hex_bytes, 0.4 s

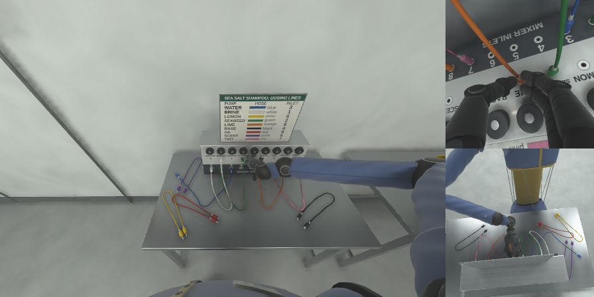R 197 712 641, 2 60 80, -94 -27 23, 4, tips 0 -16 176, 15 11 177, -15 11 178. Base. Camera 1749, 0 68 73, 100 0 0

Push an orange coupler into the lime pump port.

8407E2771800800800CCA8007887FF80088E7FF8008A37FF800800800
